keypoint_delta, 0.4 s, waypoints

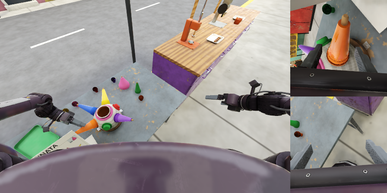R 399 471 275, -26 80 54, 92 37 -10, 110. L -403 628 179, 77 60 -23, -59 80 12, 66. Base. Head 0 57. Camera 1561, 0 84 54, 100 0 0

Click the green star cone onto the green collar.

R499500500501499499501499499 L511441511467518489499533560 B500500500
